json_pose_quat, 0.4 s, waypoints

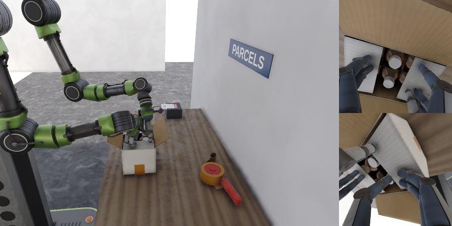R 469 -30 165, 0 42 -91, -50 -79 -36, 12, tips 0 -16 146, 12 12 146, -12 14 146. L 532 36 159, 0 1 -100, 21 -98 -1, 98, tips 0 59 146, 12 -58 146, -12 -55 146. Base. Camera 506 -950 744, 12 89 -43, 99 -12 3
{"right": {"position": [0.469, -0.030, 0.165], "rotation": [0.208, -0.944, 0.250, 0.056], "gripper": 0.012, "thumb": [0.000, -0.016, 0.146], "index": [0.012, 0.012, 0.146], "middle": [-0.012, 0.014, 0.146]}, "left": {"position": [0.532, 0.036, 0.159], "rotation": [0.005, -0.994, -0.106, 0.000], "gripper": 0.098, "thumb": [0.000, 0.059, 0.146], "index": [0.012, -0.058, 0.146], "middle": [-0.012, -0.055, 0.146]}, "base": [0.000, 0.000, 0.000]}

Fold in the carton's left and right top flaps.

{"right": {"position": [0.468, -0.040, 0.180], "rotation": [0.208, -0.944, 0.250, 0.057], "gripper": 0.014, "index": [0.012, 0.018, 0.148], "middle": [-0.012, 0.015, 0.147]}, "left": {"position": [0.533, 0.037, 0.157], "rotation": [0.002, -0.994, -0.106, 0.000], "index": [0.012, -0.057, 0.147], "middle": [-0.012, -0.054, 0.148]}, "base": [0.000, -0.001, 0.000]}
